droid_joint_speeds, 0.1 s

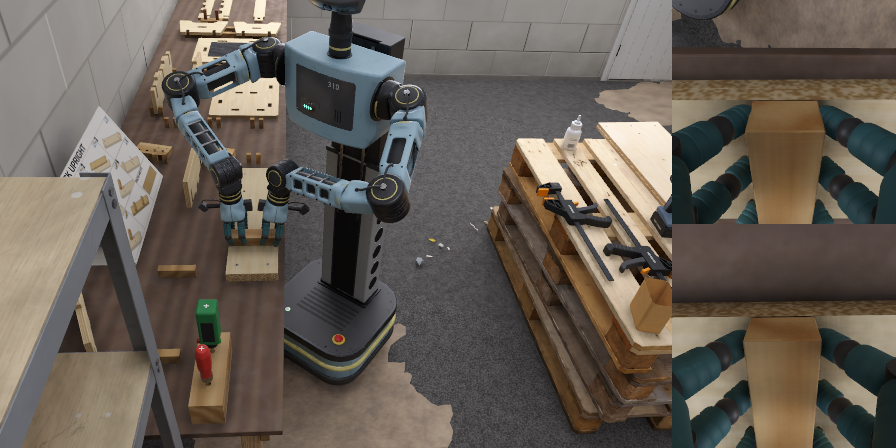R joints 78 31 -102 101 -100 71 33, 414 -69 52, -5 6 -100, -78 -63 0, 33, tips 18 -25 130, 19 24 131, -19 24 130, -19 -25 130. L joints 66 26 -96 113 -123 75 130, 357 -1 48, 12 -14 -98, 78 62 0, 33, tips 19 25 130, 19 -24 130, -19 -24 130, -19 25 130. Torso joints 731. Base. Camera 1245 797 1105, -64 -42 -65, -58 82 5

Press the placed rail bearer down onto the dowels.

[-0.16, 0.05, 0.08, -0.21, 0.25, -0.14, -0.36, 0.84, 0.000, 0.000, 0.000, 0.000, 0.000, 0.000, 0.000, 0.000, 0.000, 0.000, 0.000, 0.000, 0.11, -0.18, 0.07, -0.17, 0.34, 0.33, -0.10, 0.84, 0.000, 0.000, 0.000, 0.000, 0.000, 0.000, 0.000, 0.000, 0.000, 0.000, 0.000, 0.000, 0.000, 0.000, 0.000, 0.00]
